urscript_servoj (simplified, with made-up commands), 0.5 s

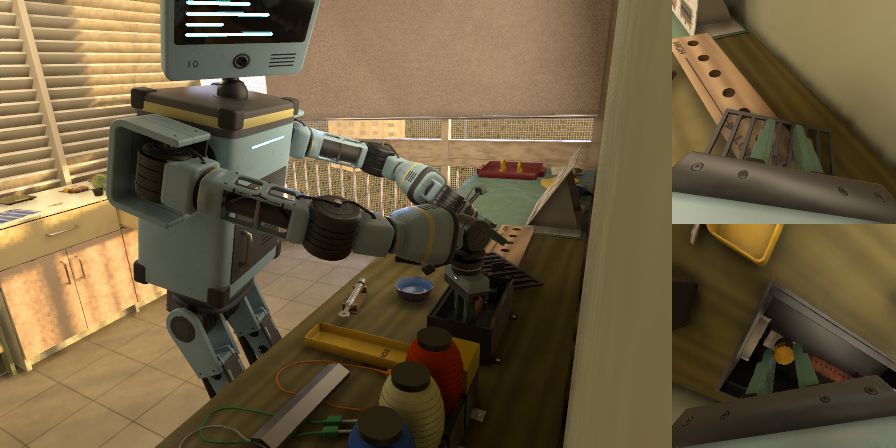R joints 84 -1 -84 41 -108 80 -168, 575 -30 72, -1 0 -100, -51 86 1, 26. L joints 81 38 -87 81 -159 69 90, 657 325 135, 68 38 -63, 48 -88 0, 26. Torso joints 493. Base. Camera 591 -940 609, -30 90 -32, 95 30 -6
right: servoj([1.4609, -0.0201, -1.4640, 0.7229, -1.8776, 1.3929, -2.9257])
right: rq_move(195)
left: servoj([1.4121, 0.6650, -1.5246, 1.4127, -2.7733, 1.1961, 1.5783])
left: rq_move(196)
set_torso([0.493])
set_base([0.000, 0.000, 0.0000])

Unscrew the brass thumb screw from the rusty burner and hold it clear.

right: servoj([1.4585, -0.0205, -1.4527, 0.7203, -1.8858, 1.3956, -2.6987])
right: rq_move(168)
left: servoj([1.4115, 0.6644, -1.5249, 1.4118, -2.7733, 1.1957, 1.5784])
set_base([0.000, 0.000, 0.0001])
